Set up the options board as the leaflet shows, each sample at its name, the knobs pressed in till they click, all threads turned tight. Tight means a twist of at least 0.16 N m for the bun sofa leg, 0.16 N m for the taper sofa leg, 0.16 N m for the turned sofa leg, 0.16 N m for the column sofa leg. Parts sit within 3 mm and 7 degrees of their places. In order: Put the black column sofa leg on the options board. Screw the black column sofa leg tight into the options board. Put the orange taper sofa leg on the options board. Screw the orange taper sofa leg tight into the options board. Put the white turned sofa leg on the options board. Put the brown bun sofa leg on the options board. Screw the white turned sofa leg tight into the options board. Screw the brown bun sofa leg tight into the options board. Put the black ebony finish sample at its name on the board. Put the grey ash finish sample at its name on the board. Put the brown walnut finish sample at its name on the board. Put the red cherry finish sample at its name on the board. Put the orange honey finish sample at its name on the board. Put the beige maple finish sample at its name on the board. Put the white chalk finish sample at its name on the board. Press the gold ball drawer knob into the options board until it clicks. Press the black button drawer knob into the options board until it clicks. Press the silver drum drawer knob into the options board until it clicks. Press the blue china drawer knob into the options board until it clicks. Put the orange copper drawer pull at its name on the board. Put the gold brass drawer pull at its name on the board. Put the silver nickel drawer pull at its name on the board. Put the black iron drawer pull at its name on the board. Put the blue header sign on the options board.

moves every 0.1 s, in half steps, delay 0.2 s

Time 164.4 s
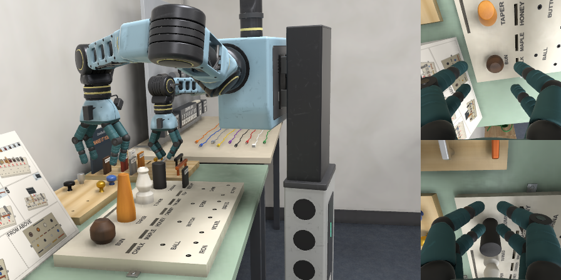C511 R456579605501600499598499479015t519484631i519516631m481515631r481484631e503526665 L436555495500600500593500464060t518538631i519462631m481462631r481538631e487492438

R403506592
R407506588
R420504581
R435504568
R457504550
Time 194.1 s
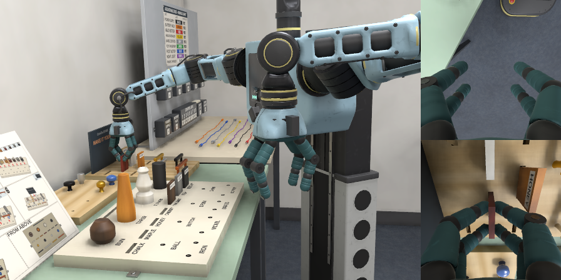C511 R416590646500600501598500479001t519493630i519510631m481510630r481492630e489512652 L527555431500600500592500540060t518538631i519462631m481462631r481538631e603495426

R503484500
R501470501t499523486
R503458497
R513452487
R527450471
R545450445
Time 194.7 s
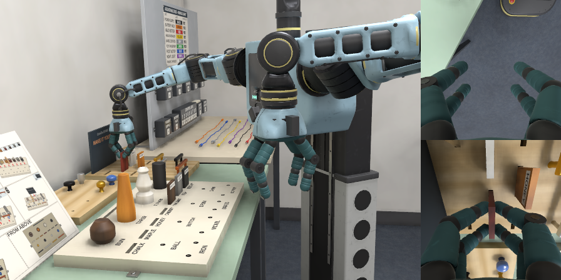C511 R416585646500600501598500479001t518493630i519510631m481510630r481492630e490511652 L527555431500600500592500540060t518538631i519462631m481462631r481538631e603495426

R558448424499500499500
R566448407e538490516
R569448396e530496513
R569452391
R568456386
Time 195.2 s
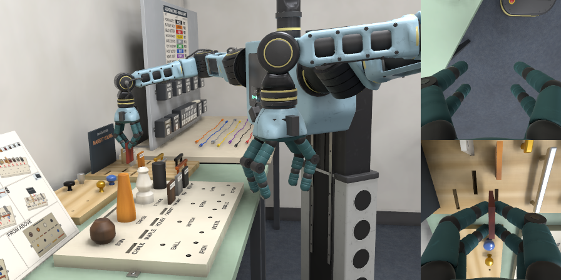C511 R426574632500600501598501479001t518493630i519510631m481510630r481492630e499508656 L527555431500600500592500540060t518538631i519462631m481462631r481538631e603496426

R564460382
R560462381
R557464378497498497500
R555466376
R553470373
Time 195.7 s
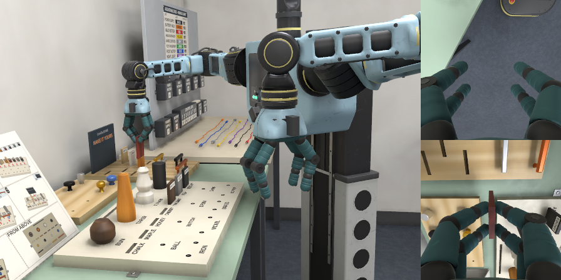C511 R440564604500600501598501479001t518493630i519510631m481510630r481492630e497508655 L527555431500600500592500540060t518538631i519462631m481462631r481538631e603495425

R548474372
R547478370
R544482370497500497500
R543486369e403510424
R541492368e405510408
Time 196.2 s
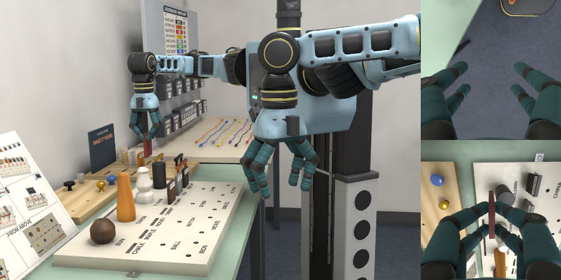C511 R450559577500600501598500480001t518493630i519510631m481510630r481492630e481511646 L527555431500600500592500540060t518538631i519462631m481462631r481538631e603495425

R541502368e409510398
R541512368e417512386
R538528370
R537542377
R534564392
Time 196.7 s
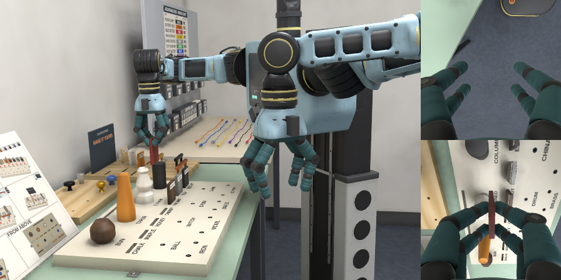C511 R458559551501600500598499480001t518493630i519510631m481510630r481492630e461514624 L527555431500600500592500540060t518538631i519462631m481462631r481538631e603495426

R529582410
R522588437
R516584462
R509566483
R503544494
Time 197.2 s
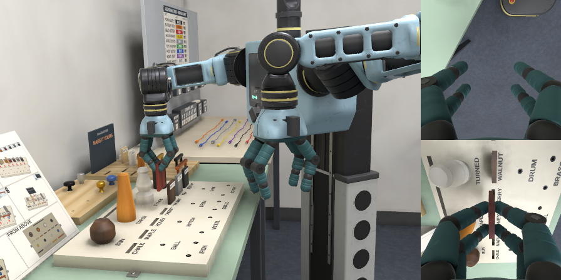C511 R464576530501600500598499480001t518493630i519510631m481510630r481492630e456522606 L527555431500600500592500540060t518538631i519462631m481462631r481538631e603495426

R501524499
R501512501
hold
hold
Rt501522487m499465475
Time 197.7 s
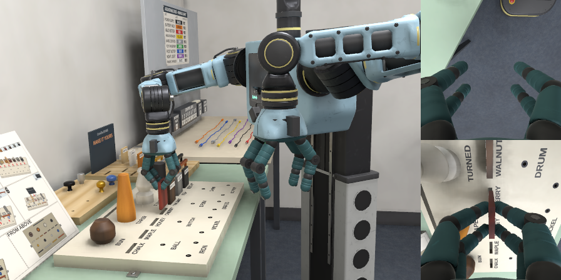C511 R464582529501600500598499480001t518493630i519510631m481510630r481492630e456524605 L527555431500600500592500540060t518538631i519462631m481462631r481538631e603495426

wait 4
R501500504
hold
hold
R500498503
hold
hold
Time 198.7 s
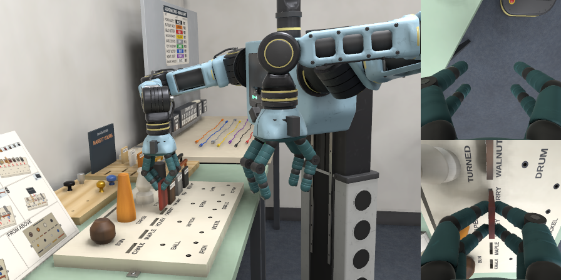C511 R464582529501600500598499480001t519493630i519510631m481510630r481492630e456524606 L527555431500600500592500540060t518538631i519462631m481462631r481538631e603495426

R500502503500498500500
R500506503
R500508503
R501510501
R501512501
R501514501
R500514503
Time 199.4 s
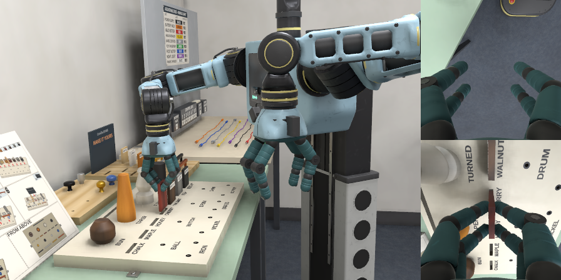C511 R464584529501600500598499480001t519493630i519510631m481510630r481492630e456525606 L527555431500600500592500540060t518538631i519462631m481462631r481538631e603495426

R500514503
R500514503
R501514501
R501512501
R501508501
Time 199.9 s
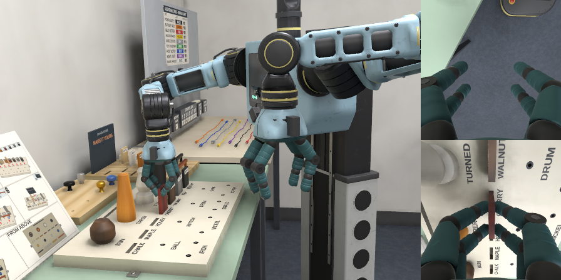C511 R464587530501600500598499480001t519493630i519510631m481510630r481492630e457527606 L527555431500600500592500540060t518538631i519462631m481462631r481538631e603495426

hold
R501502501
hold
hold
hold
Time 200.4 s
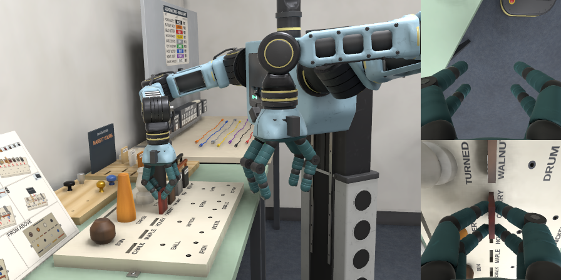C511 R464588529501600500598499480001t519493630i519510631m481510630r481492630e457527606 L527555431500600500592500540060t518538631i519462631m481462631r481538631e603495426

Rt499517491i500471482m500472482r500527483
Rt500506497i500489495m500490495r500510495
Rt500499500i500501500m500501500r500499500
R500498503t500497500i500503500m500503500r500497500
R500492503t500496500i500505500m500505500r500495500
R500486503t500494500i500505500m500506500r500494500
R503474503i500503500m500504500
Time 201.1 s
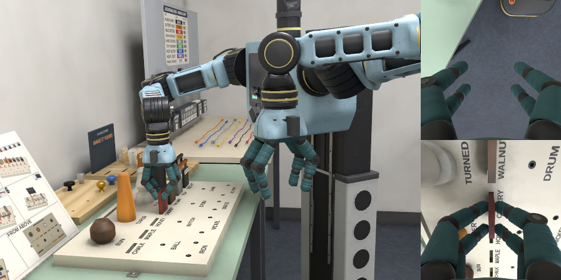C511 R464588529501600500598499480008t519489631i519513631m481513631r481489631e457527606 L527555431500600500592500540060t518538631i519462631m481462631r481538631e603495426

R501464504m500501500
R503454511
R503448525e500472523
R504450555e509470552
R499456585e523472584
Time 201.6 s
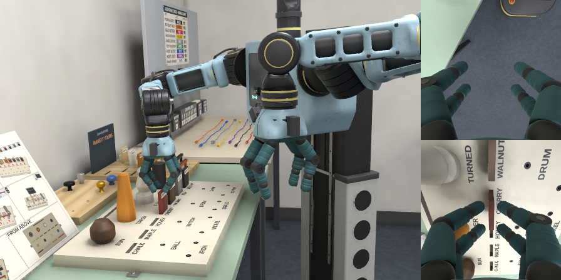C511 R464580531501600499598499480016t519484631i519516631m481516631r481484631e456524608 L527555431500600500592500540060t518538631i519462631m481462631r481538631e603495426

R493470613e541474611
R488480629e558470622
R483490637e576472630
R478494638
R473498638
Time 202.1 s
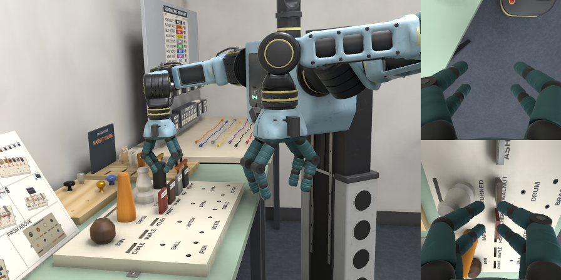C511 R463574551501600499598499480016t519484631i519516631m481516631r481484631e466517631 L527555431500600500592500540060t518538631i519462631m481462631r481538631e603495426

R469500637
R464502635
R462504635
R460504637501502501500
R459506635
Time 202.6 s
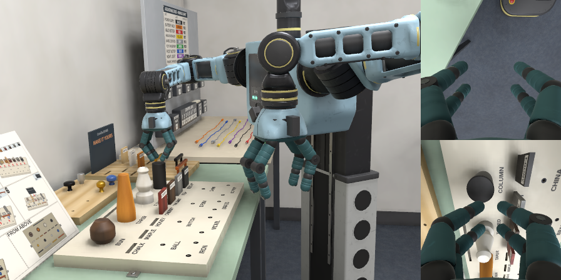C511 R456574580502600499598498481016t519484631i519516631m481516631r481484631e488511651 L527555431500600500592500540060t518538631i519462631m481462631r481538631e603495426

R457506634
R456508632503500503500
R456508632e549488513
R456510632e537498509
R453510632
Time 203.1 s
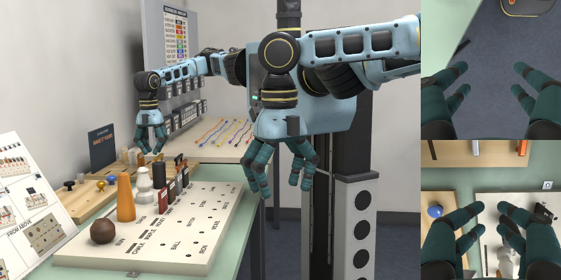C511 R445575611501600499598499480016t519484631i519516631m481516631r481484631e505507658 L527555431500600500592500540060t518538631i519462631m481462631r481538631e603495426

R454512631
R453514630
R455516625
R459518610
R466518592
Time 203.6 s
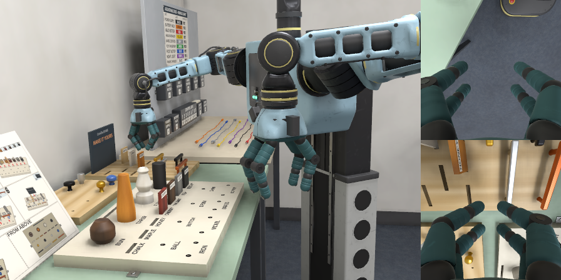C511 R435578639501600499598499480016t519484631i519516631m481516631r481484631e507506658 L527555431500600500592500540060t518538631i519462631m481462631r481538631e603495426

R477516565
R485512542
R493508521
hold
hold
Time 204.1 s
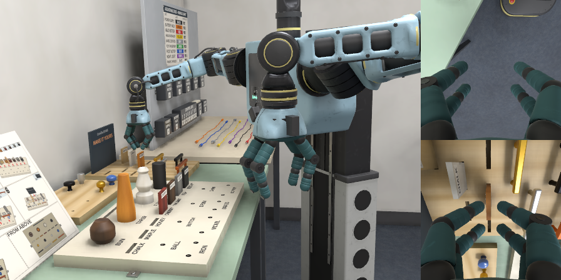C511 R430581653501600499598499480016t519484631i519516631m481516631r481484631e504507658 L527555431500600500592500540060t518538631i519462631m481462631r481538631e603495426

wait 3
R501498499
hold
hold
R503510497501502501500
R504522499
R504532499
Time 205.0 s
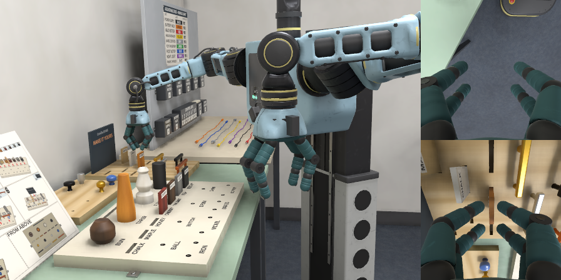C511 R430582653500600500598500480016t519484631i519516631m481516631r481484631e503507657 L527555431500600500592500540060t518538631i519462631m481462631r481538631e603495425

R503536500
R503532500
R503524500
R503512500
hold
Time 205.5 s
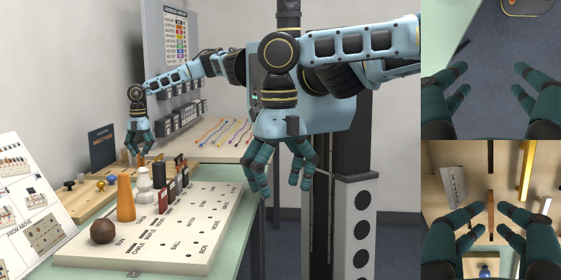C511 R430589653500600500598500479016t519484631i519516631m481516631r481484631e502508657 L527555431500600500592500540060t518538631i519462631m481462631r481538631e603495426

hold
hold
Rt500504500i500495500m500496500r500505500
hold
Rt500504500i500495500m500496500r500505500
Rt500505500i500495500m500496500r500505500
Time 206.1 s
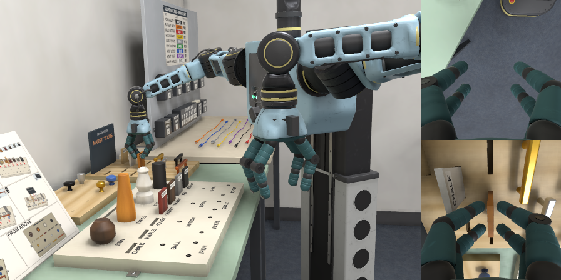C511 R430590653500600500598500479009t519487631i519512631m481513631r481488631e502508657 L527555431500600500592500540060t518538631i519462631m481462631r481538631e603495426

Ri500495500m500496500r500505500
Rt499500500i500499500m500498500r500502500
Rt499508496i500485493m500486494r500514494
Rt500518490i500472483m500473484r500527484
Rt500525485i500464474m500465475r500535474
